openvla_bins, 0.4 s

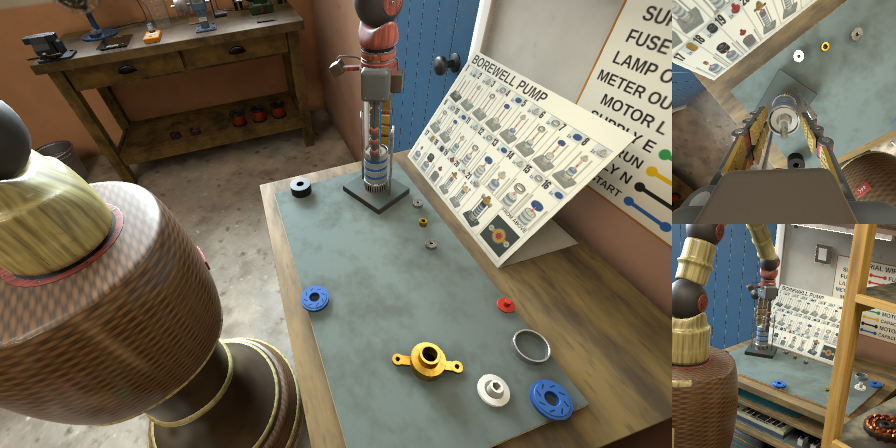R 93 -177 724, 8 69 72, -24 72 -65, 52. Base. Camera 555, -8 -69 -72

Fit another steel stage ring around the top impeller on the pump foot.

128 128 128 128 128 128 126 128 128 128
